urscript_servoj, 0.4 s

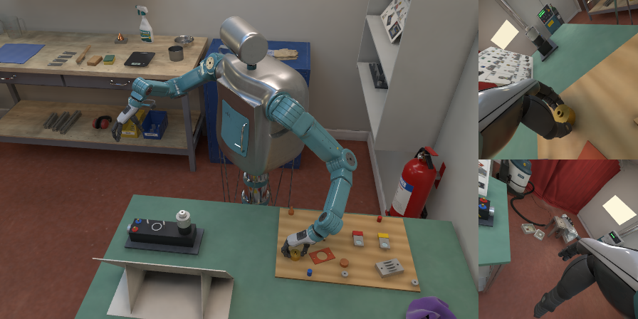R joints 29 47 -16 118 40 -90 31, 472 -315 249, 0 0 -100, 100 0 0, 96, tips 15 -12 123, 21 106 124, 4 106 125. L joints -39 26 46 100 81 -73 -77, 170 489 33, 0 0 -100, -81 58 0, 34, tips 15 -22 124, 24 -72 125, 7 -71 125. Torso joints 447. Base. Camera 866 1157 1283, -43 -64 -64, -83 56 -1
servoj([0.5131, 0.8222, -0.2734, 2.0681, 0.7045, -1.5719, 0.5356]) # right
rq_move(0) # right
set_thumb([0.015, -0.012, 0.123]) # right
set_index([0.021, 0.106, 0.124]) # right
set_middle([0.004, 0.106, 0.125]) # right
servoj([-0.6831, 0.4549, 0.7952, 1.7490, 1.4161, -1.2680, -1.3420]) # left
rq_move(164) # left
set_thumb([0.015, -0.022, 0.124]) # left
set_index([0.024, -0.072, 0.125]) # left
set_middle([0.007, -0.071, 0.125]) # left
set_torso([0.447])
set_base([0.000, 0.000, 0.0000])

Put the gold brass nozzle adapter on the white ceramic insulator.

servoj([0.5126, 0.8226, -0.2727, 2.0671, 0.7051, -1.5709, 0.5348]) # right
servoj([-0.7093, 0.4340, 0.8332, 1.8607, 1.3838, -1.2576, -1.1890]) # left
rq_move(209) # left
set_thumb([0.017, -0.043, 0.119]) # left
set_index([0.023, -0.061, 0.123]) # left
set_middle([0.006, -0.062, 0.122]) # left
set_base([0.000, 0.000, -0.0002])
